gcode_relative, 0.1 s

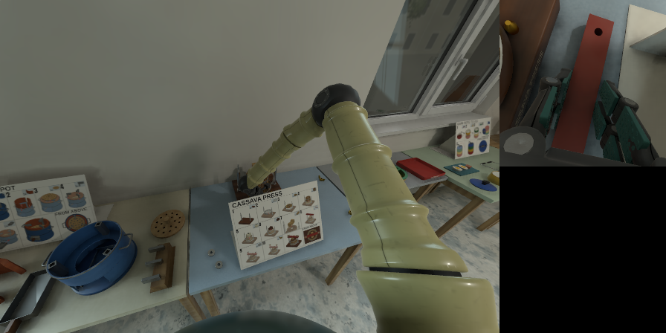R 730 -200 43, 7 -51 -86, -99 -12 -1, 39. Base. Camera 137 -13 779, 79 -11 -60, -14 -99 0

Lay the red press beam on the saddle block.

G91 G1 X-0.4 Y0.0 Z0.4 A0.0 B0.0 C0.0 S0.3
